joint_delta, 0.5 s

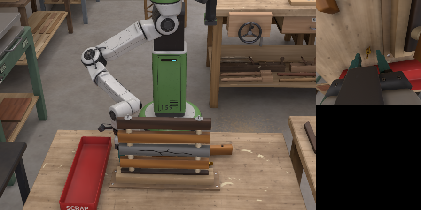R joints 79 68 -116 114 59 -77 -46, 725 -175 785, 0 0 -100, 100 0 0, 47. Torso joints 453. Base. Camera 2206 87 1967, -85 -6 -53, -6 100 -2

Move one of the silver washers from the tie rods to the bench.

R505587612616623414548496 B500500500
